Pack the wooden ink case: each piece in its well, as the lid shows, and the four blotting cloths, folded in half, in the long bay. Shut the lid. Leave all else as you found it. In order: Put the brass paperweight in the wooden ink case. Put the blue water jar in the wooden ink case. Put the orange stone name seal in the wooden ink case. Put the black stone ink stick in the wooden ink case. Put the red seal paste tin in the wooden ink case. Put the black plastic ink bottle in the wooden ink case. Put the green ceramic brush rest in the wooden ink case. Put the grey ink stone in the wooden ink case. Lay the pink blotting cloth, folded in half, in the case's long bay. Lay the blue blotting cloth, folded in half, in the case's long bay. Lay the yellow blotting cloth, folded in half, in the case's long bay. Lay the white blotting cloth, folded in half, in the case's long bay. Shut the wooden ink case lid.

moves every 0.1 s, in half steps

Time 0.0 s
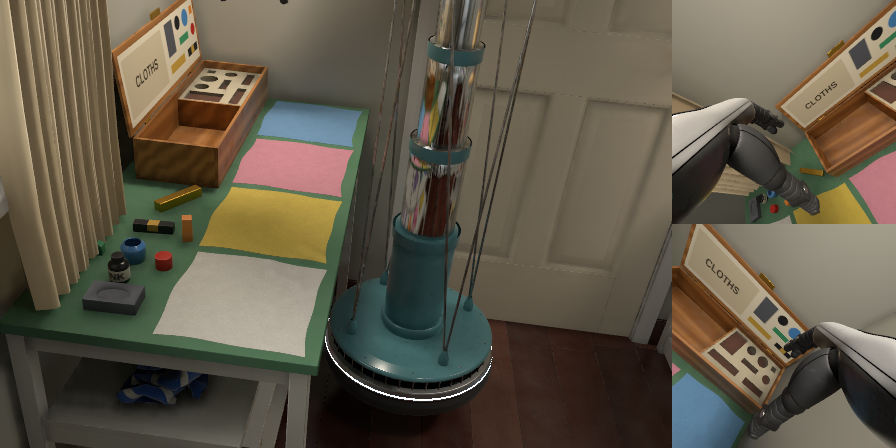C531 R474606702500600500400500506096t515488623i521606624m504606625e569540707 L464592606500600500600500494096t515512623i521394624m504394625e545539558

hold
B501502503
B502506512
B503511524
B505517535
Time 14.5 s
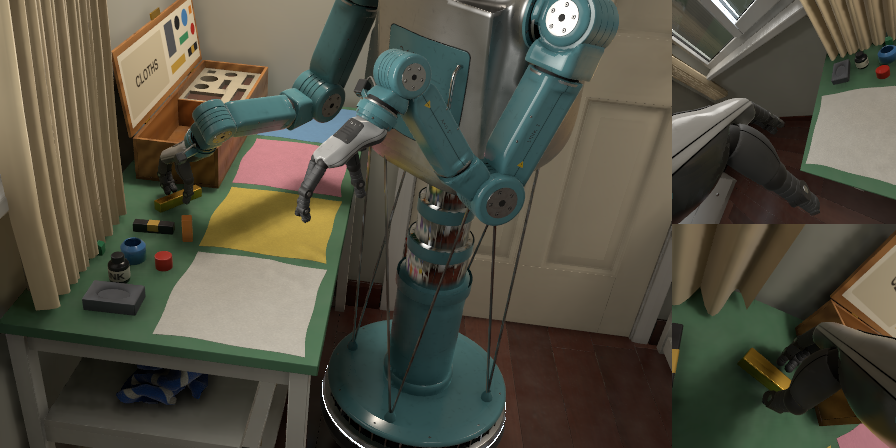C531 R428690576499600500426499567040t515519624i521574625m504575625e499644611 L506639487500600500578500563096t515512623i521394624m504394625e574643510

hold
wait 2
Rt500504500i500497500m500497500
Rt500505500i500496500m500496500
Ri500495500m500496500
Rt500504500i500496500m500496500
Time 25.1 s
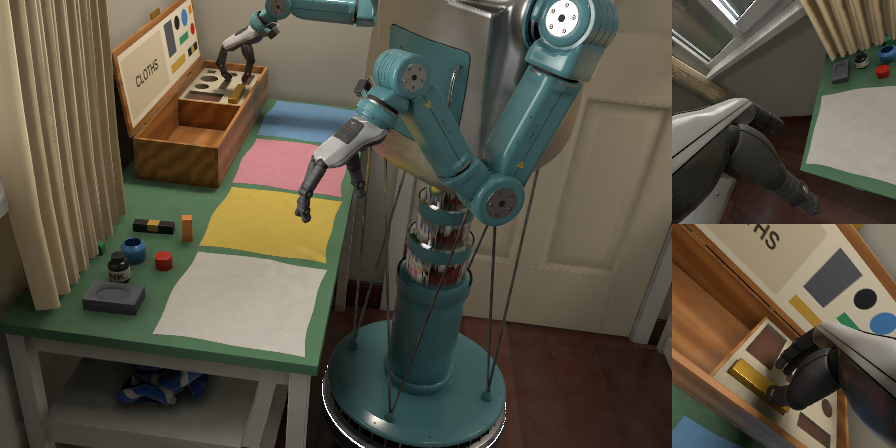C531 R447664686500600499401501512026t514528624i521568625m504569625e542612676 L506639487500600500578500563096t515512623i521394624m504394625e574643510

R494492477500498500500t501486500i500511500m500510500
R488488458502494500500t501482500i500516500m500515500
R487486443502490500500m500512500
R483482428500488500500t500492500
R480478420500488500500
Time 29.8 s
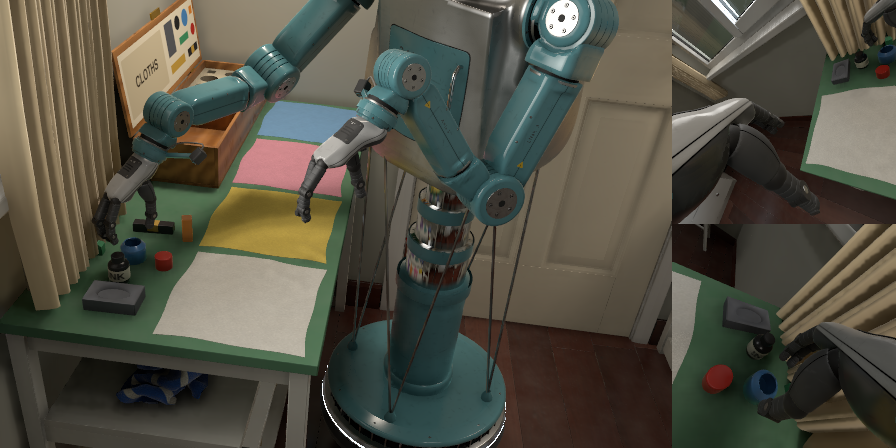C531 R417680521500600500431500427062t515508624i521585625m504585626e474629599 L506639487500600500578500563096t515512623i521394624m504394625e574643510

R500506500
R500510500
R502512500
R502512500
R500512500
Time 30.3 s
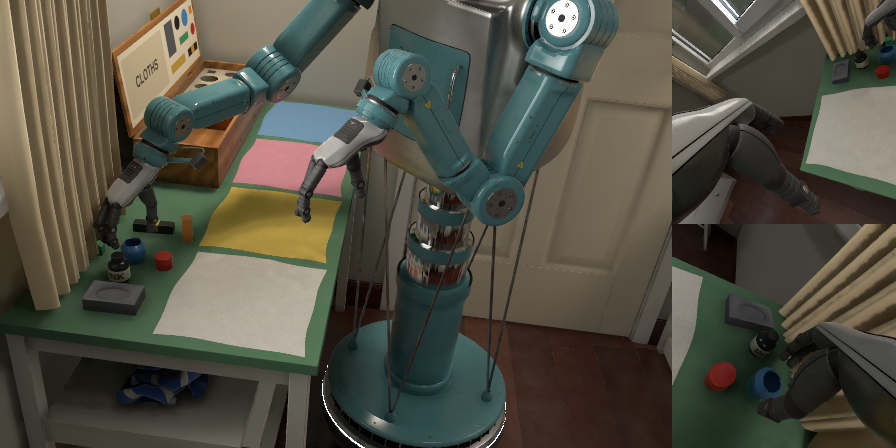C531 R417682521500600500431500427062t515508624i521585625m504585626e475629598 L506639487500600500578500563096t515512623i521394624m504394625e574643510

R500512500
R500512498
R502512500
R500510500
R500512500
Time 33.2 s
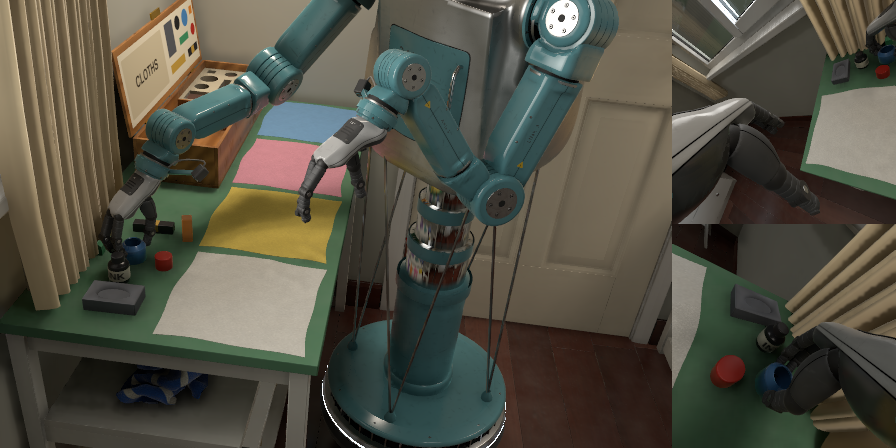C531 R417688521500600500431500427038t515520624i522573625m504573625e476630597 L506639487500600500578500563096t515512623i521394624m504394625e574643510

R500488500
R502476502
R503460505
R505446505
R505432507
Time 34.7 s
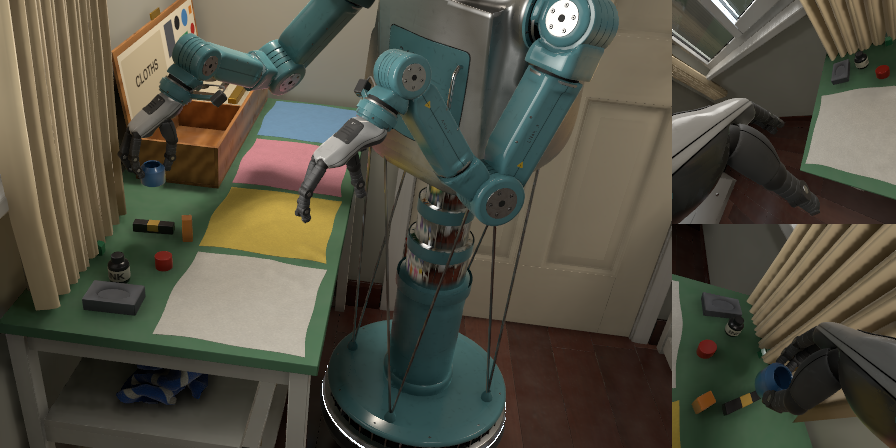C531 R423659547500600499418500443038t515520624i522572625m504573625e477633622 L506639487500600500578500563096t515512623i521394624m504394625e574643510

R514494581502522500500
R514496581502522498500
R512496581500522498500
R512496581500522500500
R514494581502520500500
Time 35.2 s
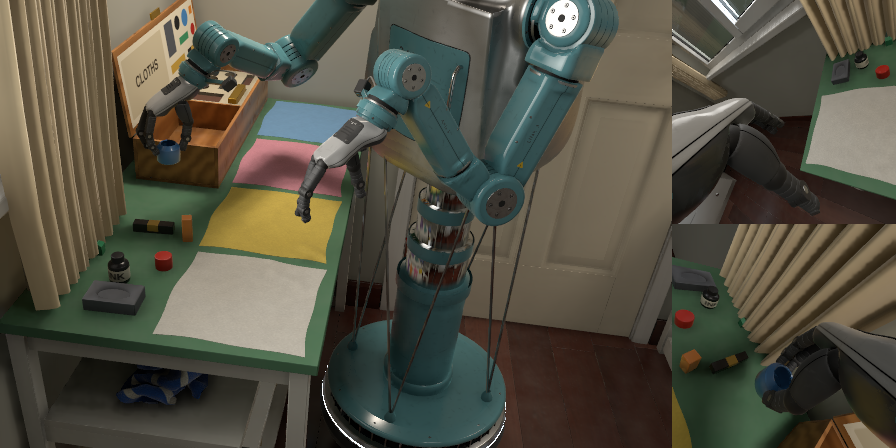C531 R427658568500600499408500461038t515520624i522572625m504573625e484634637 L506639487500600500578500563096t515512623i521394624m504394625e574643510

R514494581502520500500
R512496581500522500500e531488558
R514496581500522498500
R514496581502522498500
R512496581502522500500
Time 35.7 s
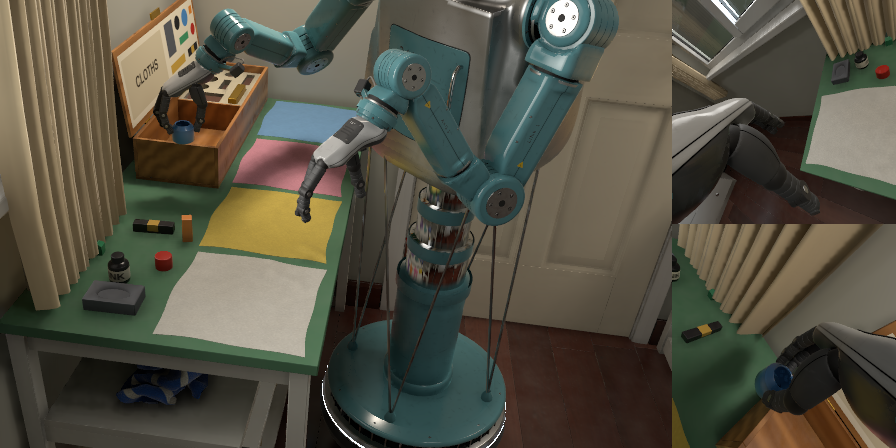C531 R430657590500600499402500479038t515520624i522572625m504573625e494631652 L506639487500600500578500563096t515512623i521394624m504394625e574643510

R510496580500522500500
R507496582500524500500
R507500582502526498500i498488497m501493498
R505500582502528498500
R503500582500528500500
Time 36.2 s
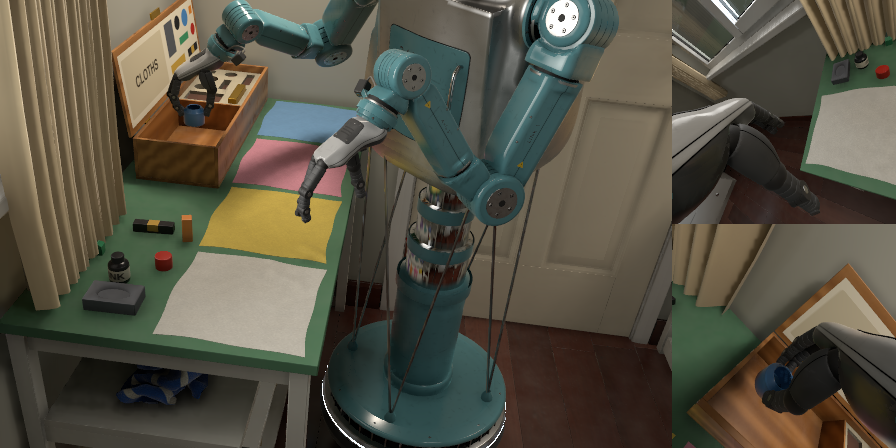C531 R432656611501600499400501502038t515519624i521572625m504573625e505629661 L506639487500600500578500563096t515512623i521394624m504394625e574643510

R503500582500528500500
R503502582502528500500
R501500583502528500500
R501500583502526500500
R503500582502526500500
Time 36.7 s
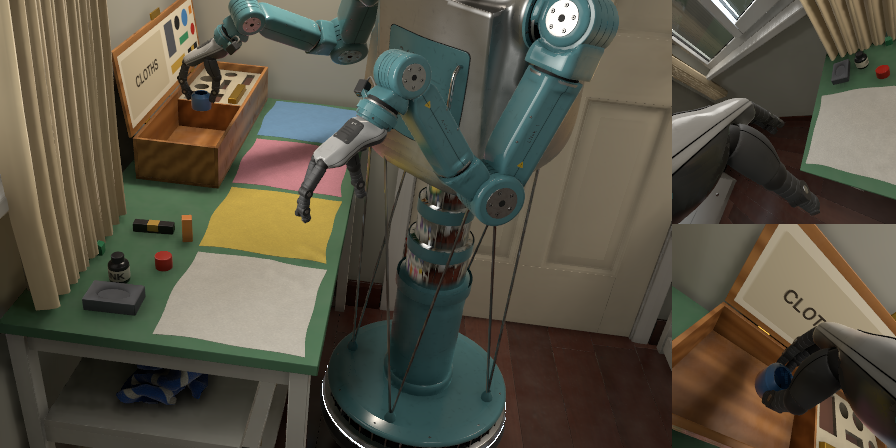C531 R432656633500600499404500527038t515519624i520572625m504573625e515628665 L506639487500600500578500563096t515512623i521394624m504394625e574643510

R503500582500528500500e525492510
R503500582500528500500
R503502582502528500500
R503502583502528498500
R501500583500528498500
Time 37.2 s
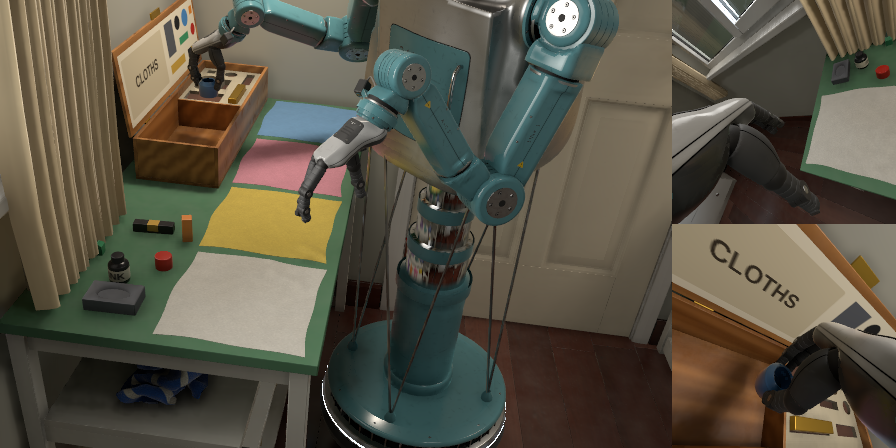C531 R433656655500600499413501550038t515519624i520572625m504573625e521627667 L506639487500600500578500563096t515512623i521394624m504394625e574643510

R501500583500528500500
R499500581502528500500
R496502580502530500500
R493502582502532500500e485494506
R491502582502532500500e481492507
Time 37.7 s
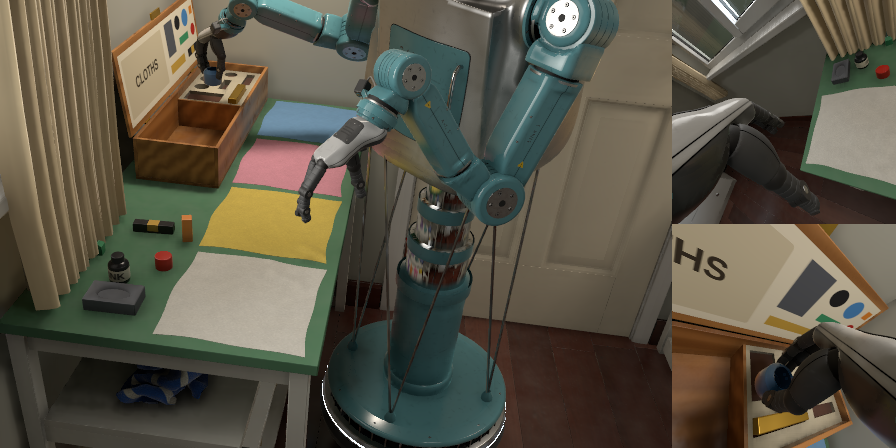C531 R432657676500600499430501571038t515519624i520572625m504573625e520626667 L506639487500600500578500563096t515512623i521394624m504394625e574643510

R491502582502532500500e477492506
R491502582500532500500e473492506
R491502582500532500500
R489502581502532500500
R490504579502532500500
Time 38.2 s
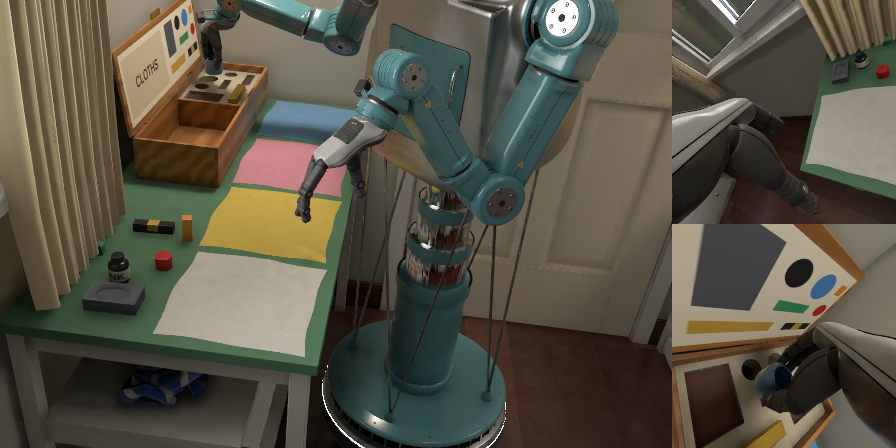C531 R429658698501600499454501589038t515519624i520572625m504573625e512624669 L506639487500600500578500563096t515512623i521394624m504394625e574643510

R488512575502528500500
R488520567502524500500
R486530548502514500500
R485536530
R487534516
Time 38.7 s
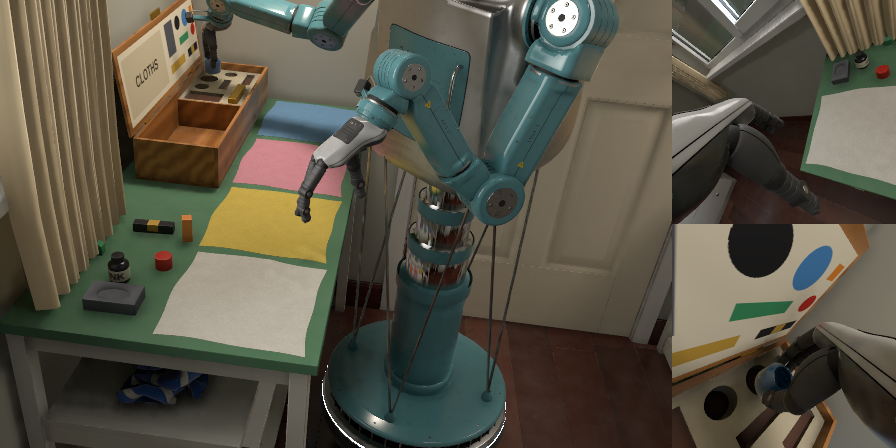C531 R426664713501600499470501595038t515519624i520572625m504573625e504622669 L506639487500600500578500563096t515512623i521394624m504394625e574643510

R491522509
R495510503
hold
hold
hold
R498504502
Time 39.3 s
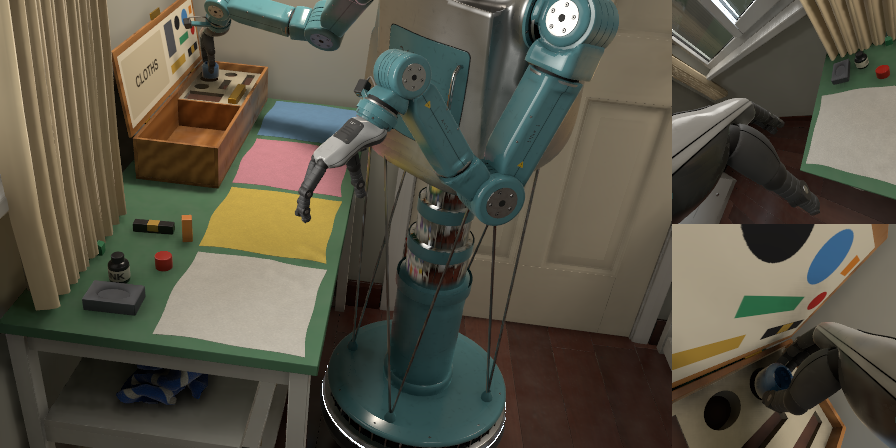C531 R425667714500600500469500595038t515519624i520572625m504573625e502622668 L506639487500600500578500563096t515512623i521394624m504394625e574643510

R496506501
R494506499
R496508499
R498510500
R500510500
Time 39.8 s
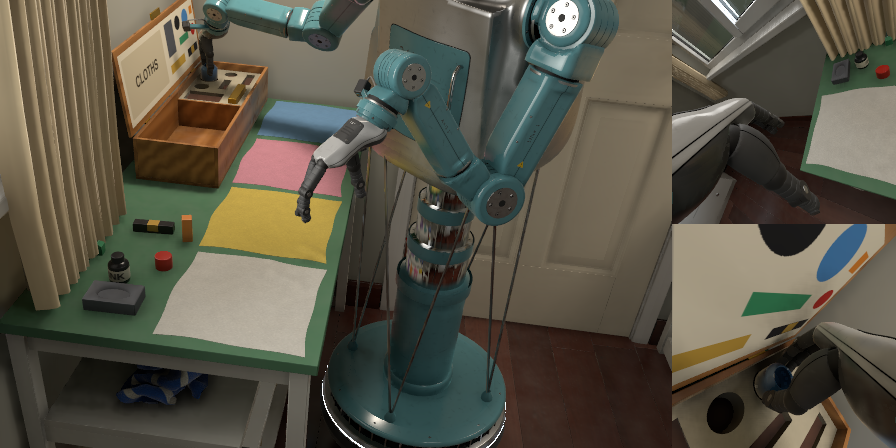C531 R424669714500600500469500595038t515519624i520572625m504573625e501622668 L506639487500600500578500563096t515512623i521394624m504394625e574643510

R500510500
R500510500
R500510500
R500510500
R500510500
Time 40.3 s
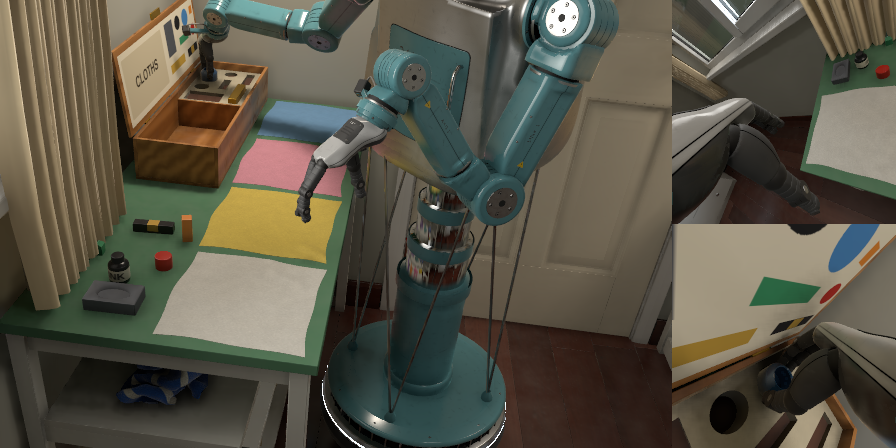C531 R424671714500600500469500595038t515519624i520572625m504573625e501622667 L506639487500600500578500563096t515512623i521394624m504394625e574643510

R500508500
R500504500
Rt500519496i500488497
hold
hold
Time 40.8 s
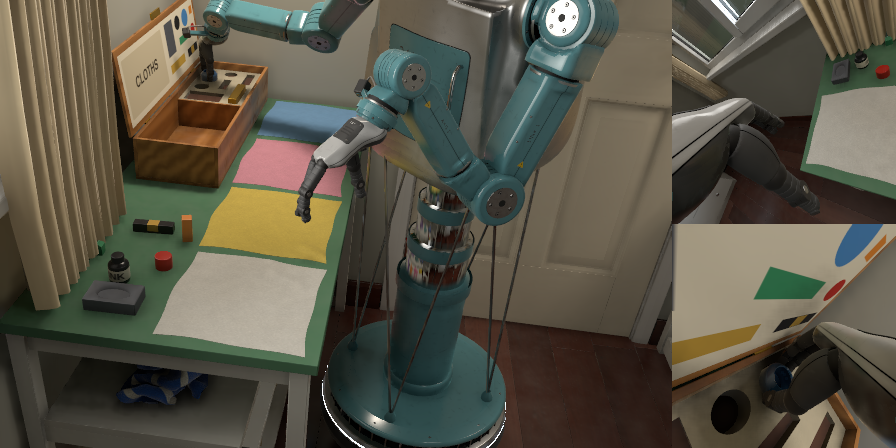C531 R424673715500600500469500595038t515519624i521572625m504573625e501623667 L506639487500600500578500563096t515512623i521394624m504394625e574643510

R500500500t500509498i500494499m500496499
Rt501500500i499500500m500499500
Rt501499500i499501500m500501500
Rt501499500i499502500m500502500
Rt500499500i500502500m500503500
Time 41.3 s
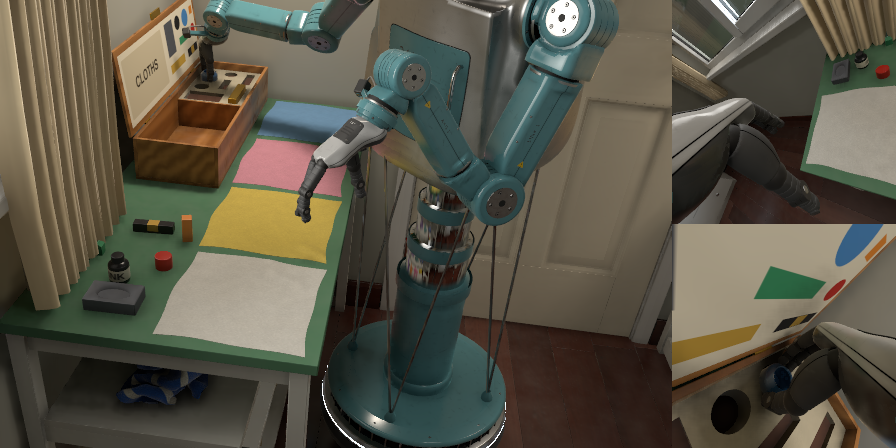C531 R424673715500600500469500595042t515517624i520574625m504574626e501623667 L506639487500600500578500563096t515512623i521394624m504394625e574643510

Rt500498500i500503500m500503500
Rt500497500i500503500m500503500
Rt500498500i500503500m500503500
Ri501502500
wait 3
R500498500
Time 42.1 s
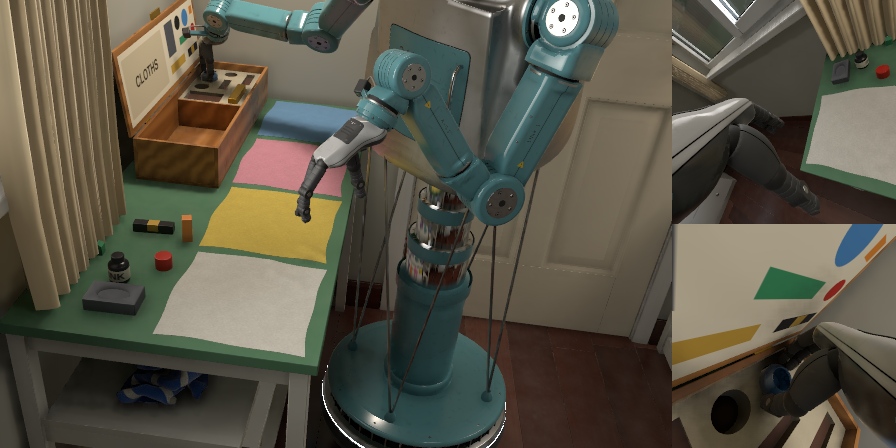C531 R424673715500600500469500595049t515514624i521578625m504579626e501623667 L506639487500600500578500563096t515512623i521394624m504394625e574643510

R500494500
R500486500
R500478498
R504472499e508490511
R509470497
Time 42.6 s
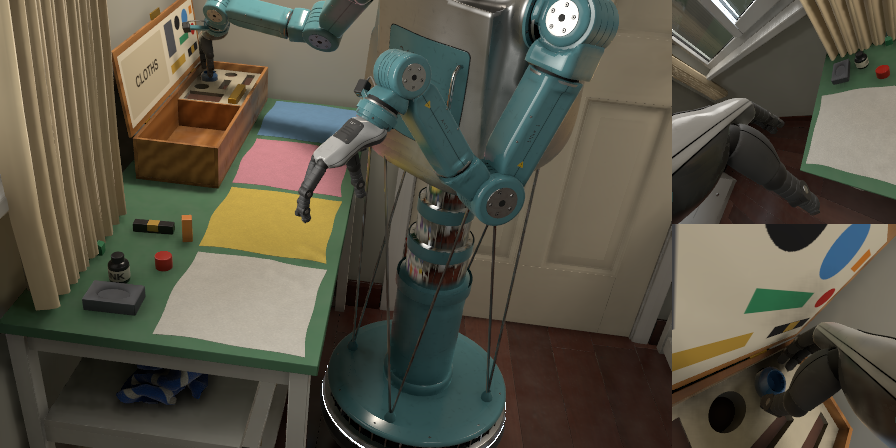C531 R424669714500600500469500595049t515514624i521578625m504579626e502622668 L506639487500600500578500563096t515512623i521394624m504394625e574643510

R511468494
R516470490
R516472490
R513476492
R511482494
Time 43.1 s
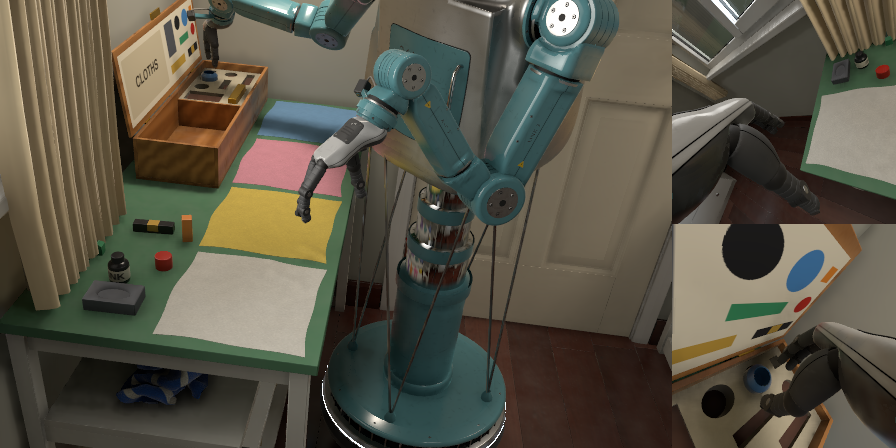C531 R427661712500600500469500595049t515514624i521578625m504579626e506621669 L506639487500600500578500563096t515512623i521394624m504394625e574643510

R507490495
R504494499
hold
hold
hold
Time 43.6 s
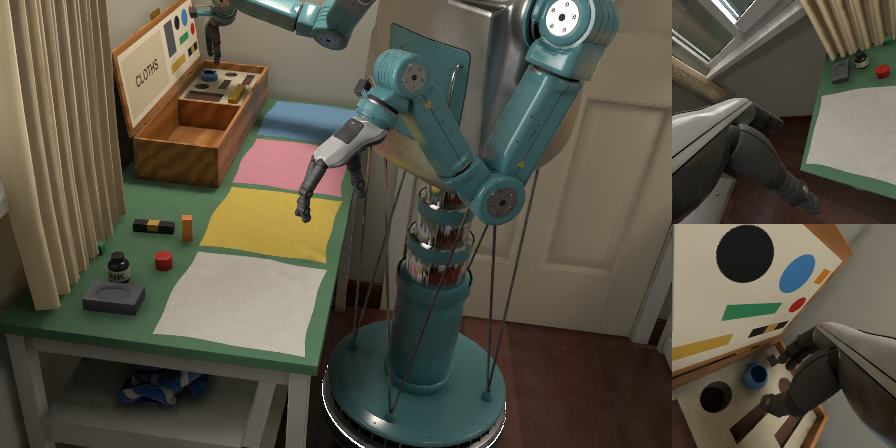C531 R429659712500600500469500595049t515514624i521578625m504579626e507621670 L506639487500600500578500563096t515512623i521394624m504394625e574643510

R502498488500496500500
R502498472500490500500
R507498453500482500500
R508496436500476500500
R510494421500470500500
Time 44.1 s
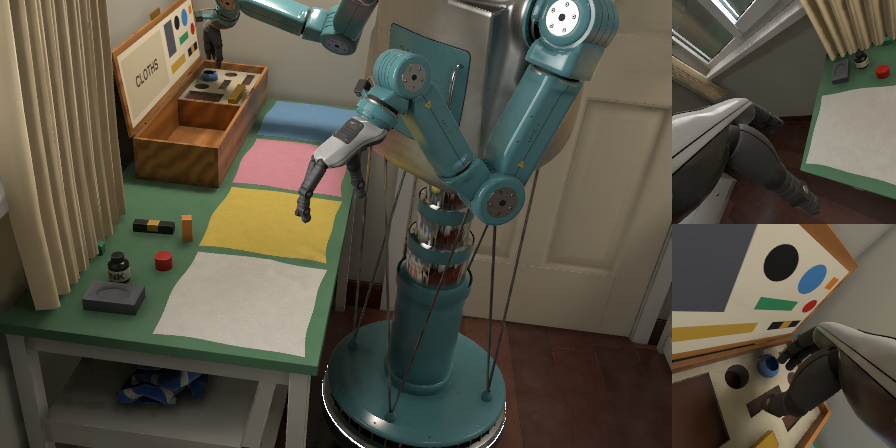C531 R430658701500600500456500590049t515514624i521578625m504579626e512624669 L506639487500600500578500563096t515512623i521394624m504394625e574643510

R512494411498466500500e541510496
R515494405498464500500e541508498
R513494405498464500500e535506495
R511492405500464500500e529506494
R511494403500464500500e523504495
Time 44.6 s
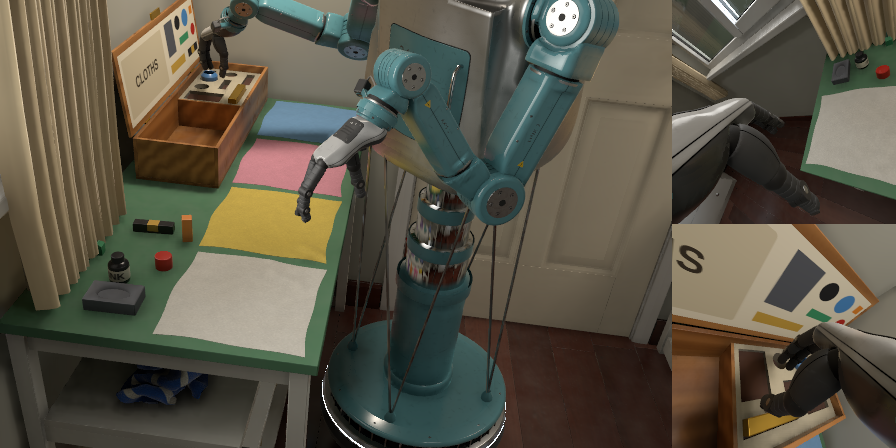C531 R434656676500600501429499571049t515514624i521578625m504579626e521626667 L506639487500600500578500563096t515512623i521394624m504394625e574643510

R509498402500468500500e515506494
R507498404500472500500e505506495
R503500403500474500500
R501502403502478500500
R499502405502480500500
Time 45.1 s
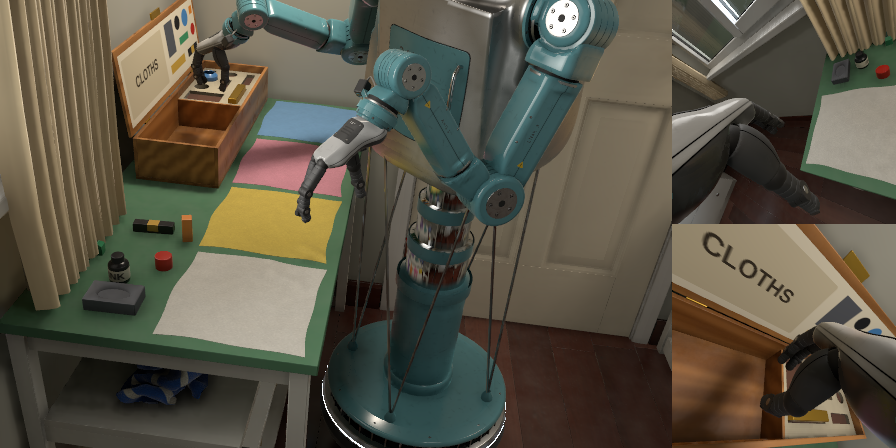C531 R435656653499600502416498554049t515514624i521578625m504579626e522628665 L506639487500600500578500563096t515512623i521394624m504394625e574643510

R499502403502478500500
R499504403504478501500
R499504403504478501500
R499502403502478500500e460510482
R499502403502480500500e457510477
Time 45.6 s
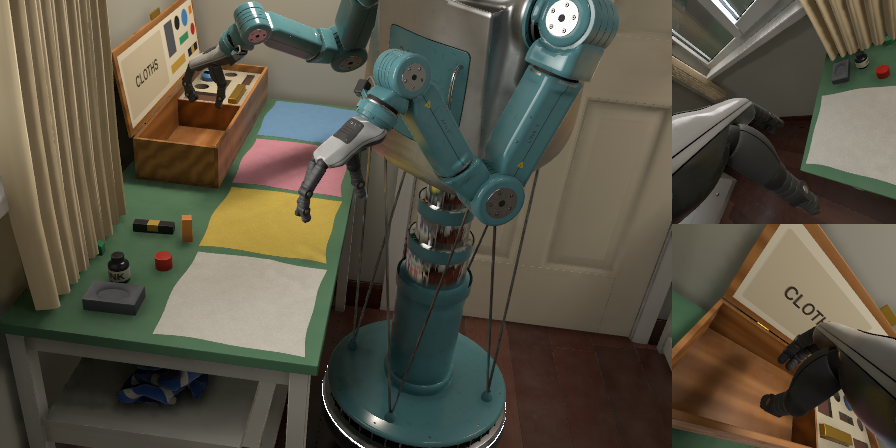C531 R435657625497600506406496534049t515514624i521578625m504579626e514632661 L506639487500600500578500563096t515512623i521394624m504394625e574643510

R499502403502480502500e456512471
R499504403502478502500
R499504403502478500500
R499504403504478501500
R499504403504480501500
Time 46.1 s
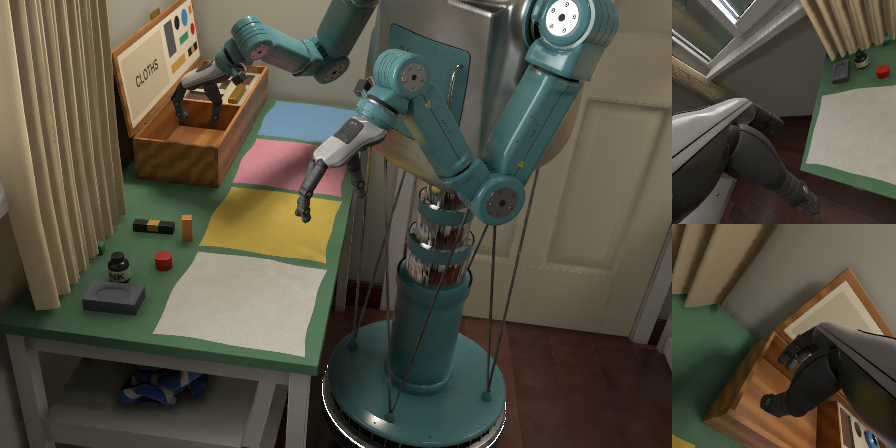C531 R435658602495600508402493517049t515514624i521578625m504579626e502636650 L506639487500600500578500563096t515512623i521394624m504394625e574643510

R501506405502480500500
R503508405502480502500
R505512406504482503500
R505518404504484503500
R505520404503484505500
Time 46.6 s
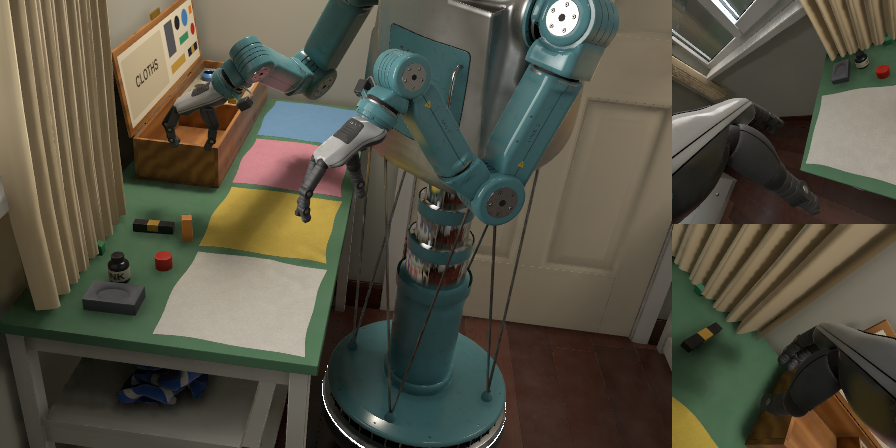C531 R436661574491599511400491499049t515514624i521578625m504579626e494640634 L506639487500600500578500563096t515512623i521394624m504394625e574643510

R507520406503486505500e484508437
R507520406503486505500
R507522406503486505500
R506520408503484505500
R504518420503486505500
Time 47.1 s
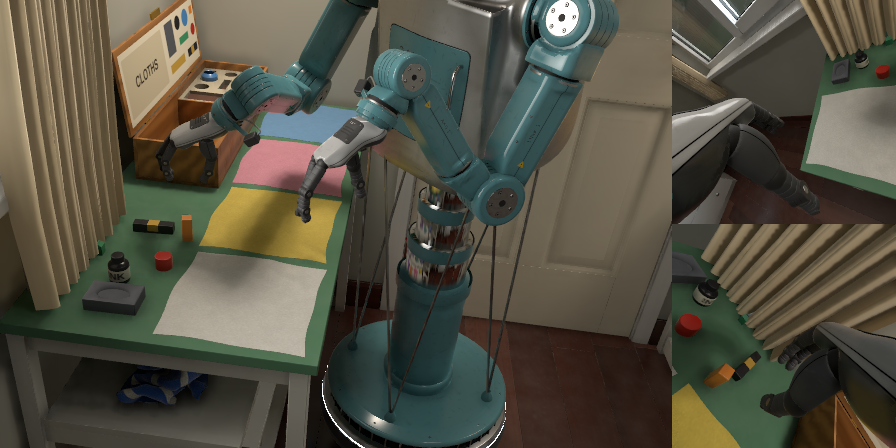C531 R438666552486598514402487487049t515514624i521578625m504579626e492641616 L506639487500600500578500563096t515512623i521394624m504394625e574643510

R504514434502490502500
R503510454502492502500
R502506472
R502504486
hold
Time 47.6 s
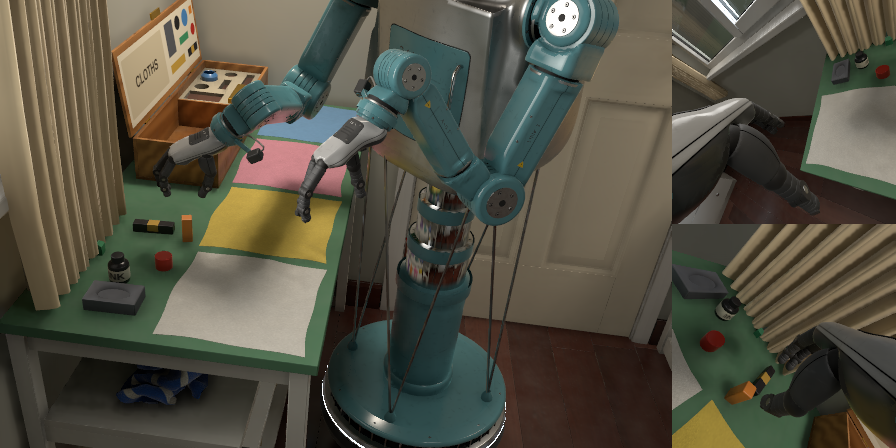C531 R438668540483598514403486481049t515514624i521578625m504579626e491641607 L506639487500600500578500563096t515512623i521394624m504394625e574643510

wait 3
Ri500501500
Rt500497501i500504501m500495498
Rt500489501i498513501m500479487
Rt500480500i496521500m501467467
Rt500479499i495521498m502472458
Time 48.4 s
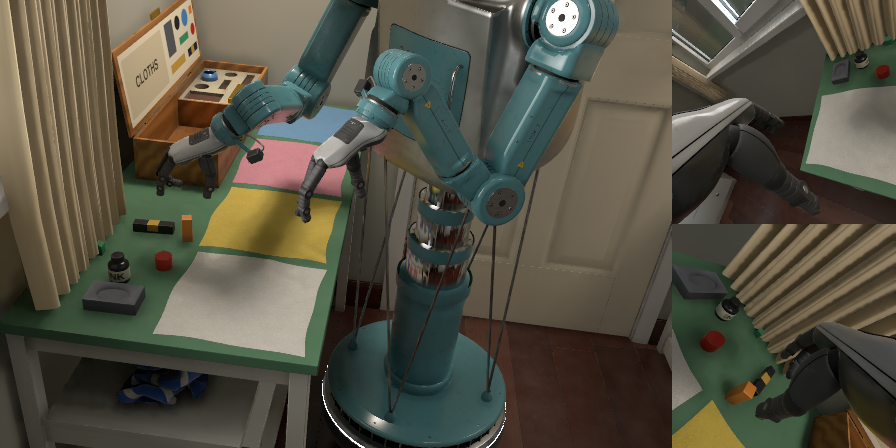C531 R438668541483598514403486481058t515501625i519595626m505552604e491641607 L506639487500600500578500563096t515512623i521394624m504394625e574643510

Rt500483497i496514497m502484466
Rt500491498i498507498
Ri499503499m501498493
Rm500500495
Rm500501496
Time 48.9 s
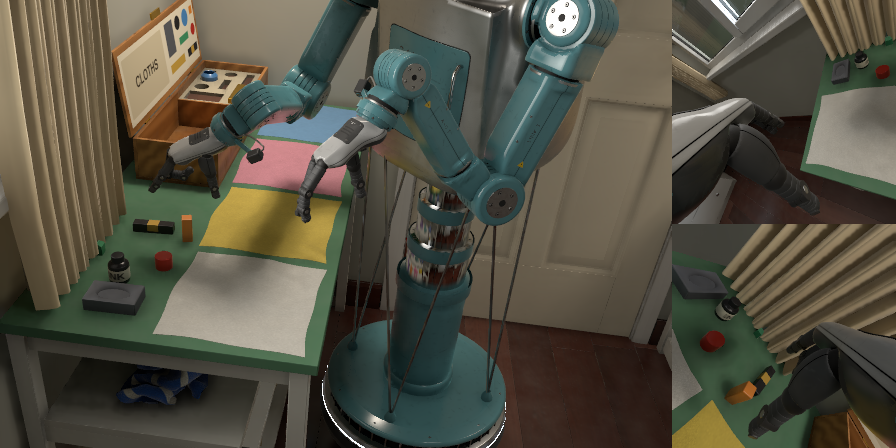C531 R438668541483598514403486481071t515488623i515606624m506543576e491641607 L506639487500600500578500563096t515512623i521394624m504394625e574643510

Rt500503501i500497501
R500502500t500508502i500492502
R500506500t500511501i500489501
R500510500t500512501i500487501
R500512500t500510500i500489500
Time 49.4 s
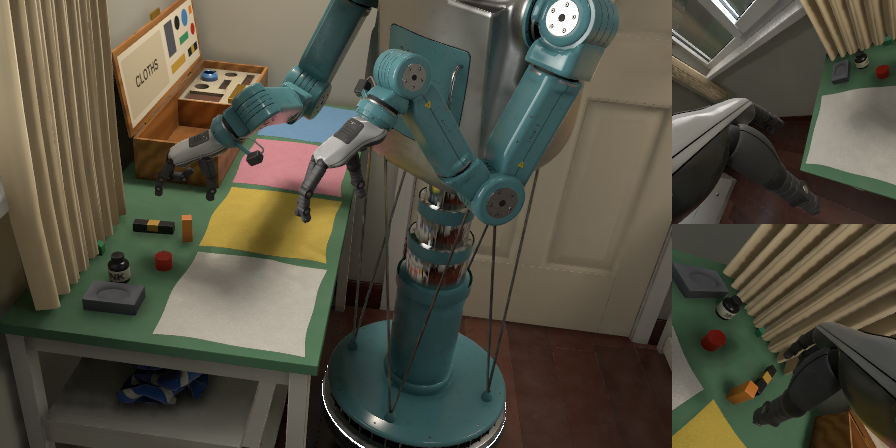C531 R438670541483598514403486481055t515499625i516594625m506544575e492641607 L506639487500600500578500563096t515512623i521394624m504394625e574643510

R500512500t500510500i500488500
R502512500t500510500i500489500
R502512500t500510500i500489500
R502512500t500509500i500489500
R500512500t500508500i500495500
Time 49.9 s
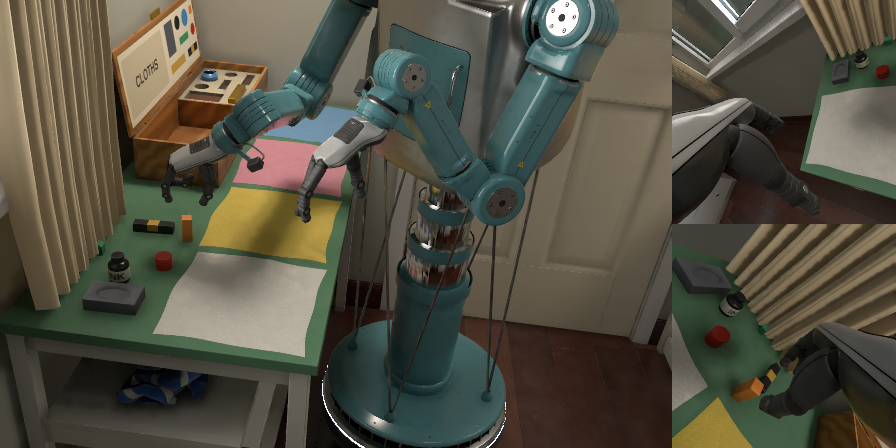C531 R439673541483598514403486481030t515514625i516575626m506544575e493641608 L506639487500600500578500563096t515512623i521394624m504394625e574643510

R500512500t500508500i500495500
R500512500t500502499i500495499m500500499
R500512500i500498500
R500512500t500500499
R500512498t500507499i500494499m500500499
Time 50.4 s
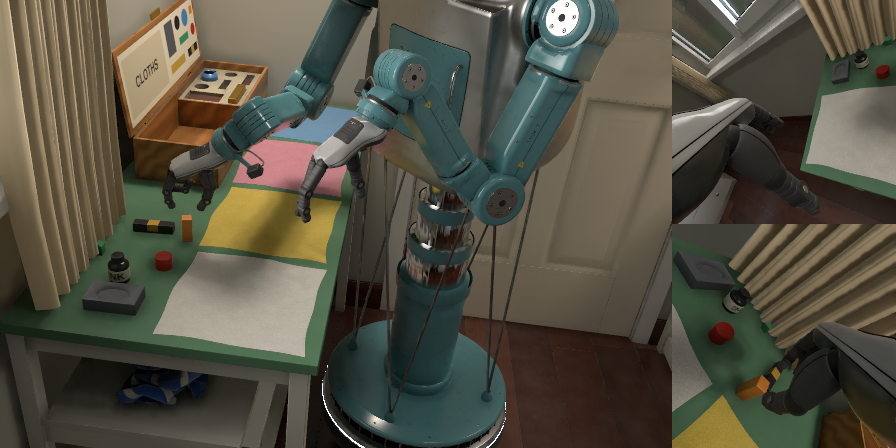C531 R439676541483598514403486481024t515518624i516572626m506544574e493642608 L506639487500600500578500563096t515512623i521394624m504394625e574643510

R502512498t500501500i499500500m500500501
R502512500t500501501i500499500m500500501
R500512500t500499501i500504501
R500512500i500502500
R500512500t500501500
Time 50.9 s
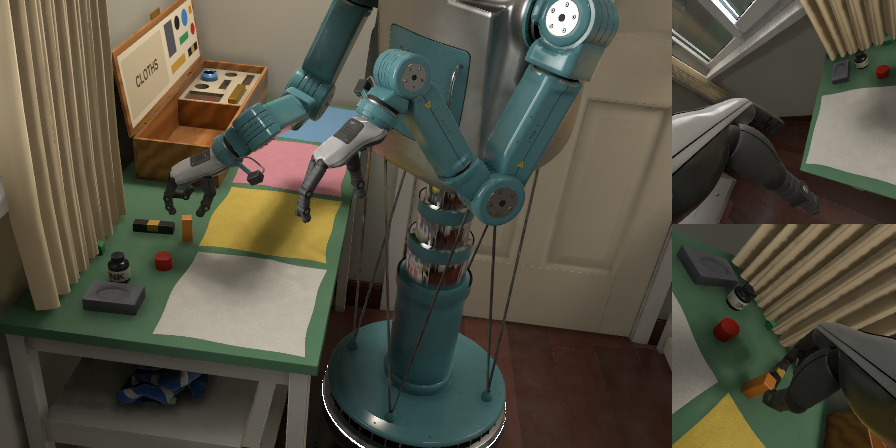C531 R439679541483598514403486481022t515521625i515572626m506544574e494642608 L506639487500600500578500563096t515512623i521394624m504394625e574643510

R500512500e495498503
R500512500
R500510502
R500512500
R500512500
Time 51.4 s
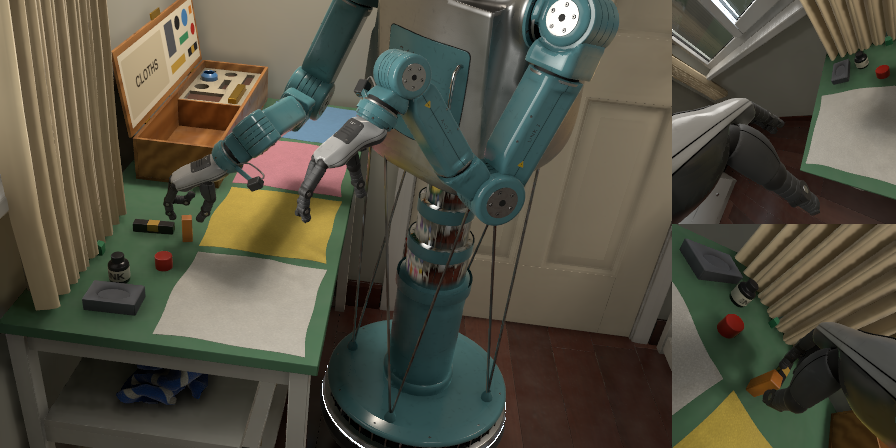C531 R439683541483598514403486481022t515521625i515572625m506544574e494642609 L506639487500600500578500563096t515512623i521394624m504394625e574643510

R500510500
R502506500
hold
R500502500
hold
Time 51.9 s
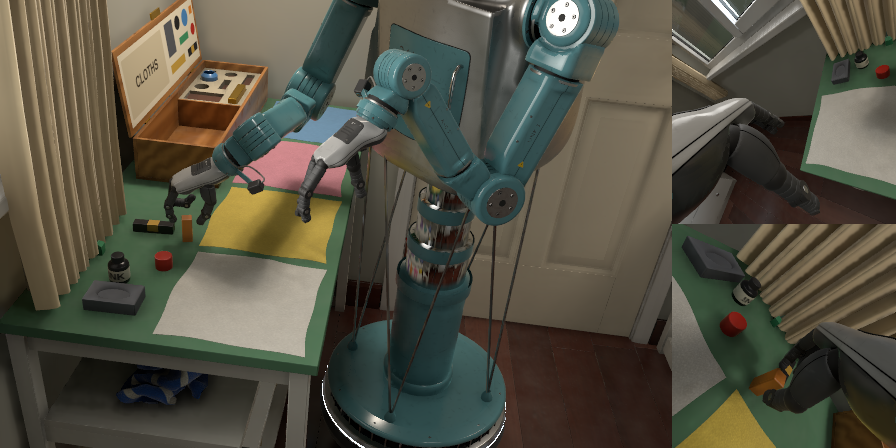C531 R439684541483598514403486481022t515521625i515572625m506544574e494642609 L506639487500600500578500563096t515512623i521394624m504394625e574643510

hold
hold
Rt500506500i500495500
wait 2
Rt500505500i500495500
Rt500504500i500495500
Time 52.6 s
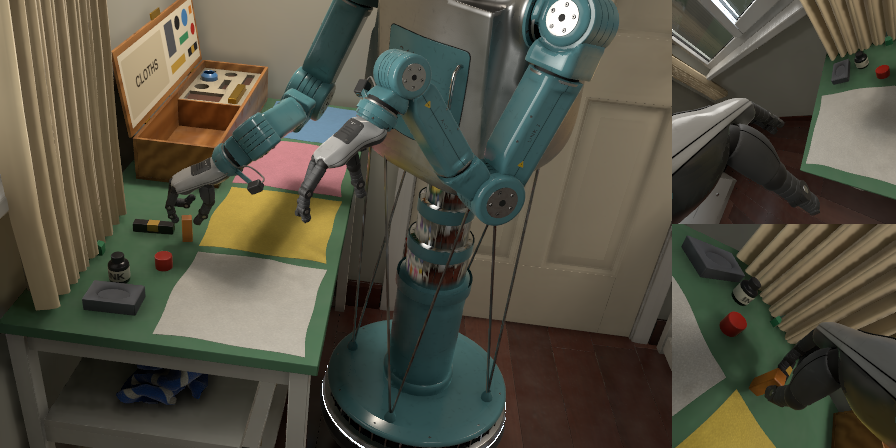C531 R439684541483598514403486481013t515527625i515567625m506544574e494642609 L506639487500600500578500563096t515512623i521394624m504394625e574643510

Rt500505500i500495500
Rt500504500i500495500
Rt500505500i500495500
Rt500503499i500497499
Rt500508497i501493497m500500498
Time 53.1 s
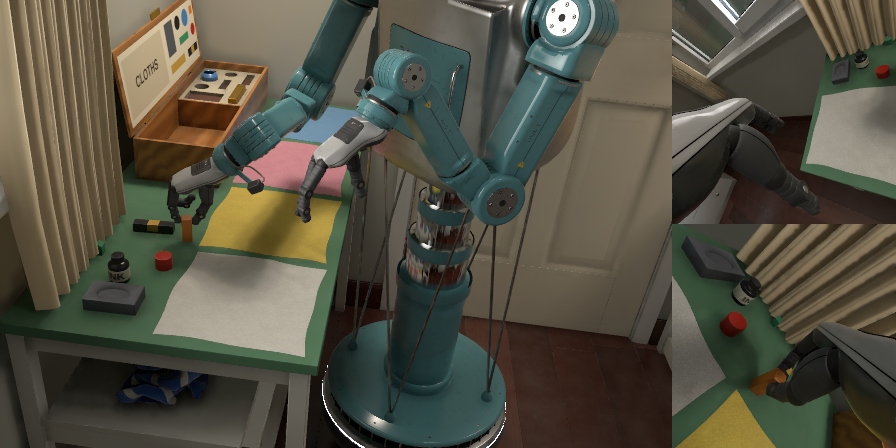C531 R439684541483598514403486481007t515531625i515563626m506544574e494642609 L506639487500600500578500563096t515512623i521394624m504394625e574643510

R500500500t501513496i502488496m500500497
Rt501513496i502488496
Rt501513496m500500497
Rm500500497
Rm500500497
Rm500500497
hold
R500498500m500500497
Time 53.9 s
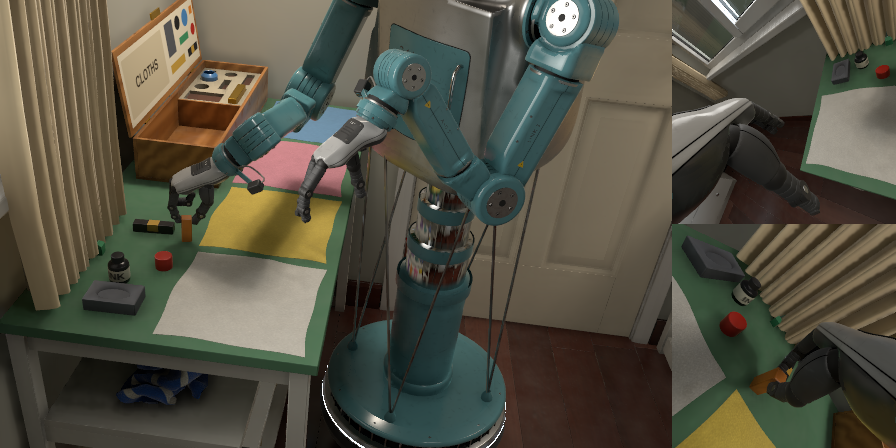C531 R439684541483598514403486481006t515532624i516562625m507544568e494642609 L506639487500600500578500563096t515512623i521394624m504394625e574643510

R500488502
R498476502m500500497
R497462504
R495446505m500500497
R493432507
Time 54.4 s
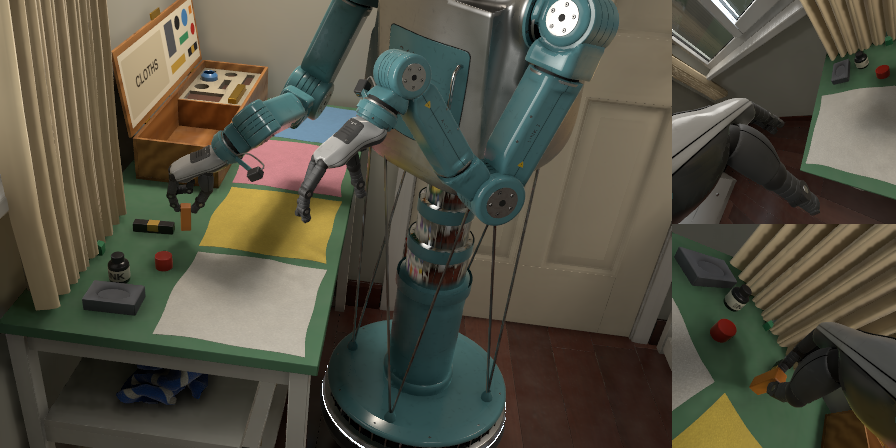C531 R438676541483598514403486481006t515532624i516562625m507544564e493642609 L506639487500600500578500563096t515512623i521394624m504394625e574643510

R493424507
R495422509
R494426515e474488498
R494440527500504500500e476490508
R494456541502506500500
